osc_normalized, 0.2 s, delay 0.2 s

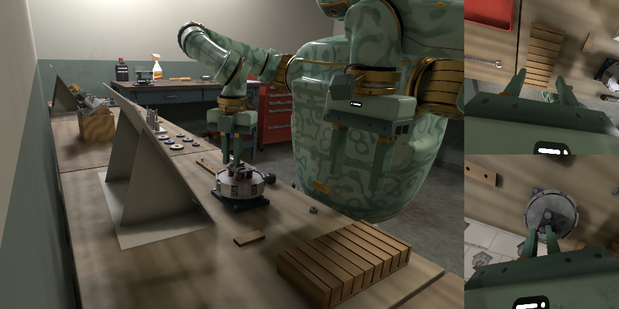R 404 -73 103, 0 2 -100, -56 83 1, 17. L 385 255 178, 1 0 -100, 0 -100 0, 60. Base. Camera 764 516 342, -50 -81 -31, -86 52 2

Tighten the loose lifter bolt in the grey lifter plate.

[-0.001, -0.003, -0.001, 0.001, 0.008, -0.512, 1.00, 0.000, 0.000, 0.000, 0.000, 0.000, 0.000, -0.09, 0.000, 0.000, 0.000]
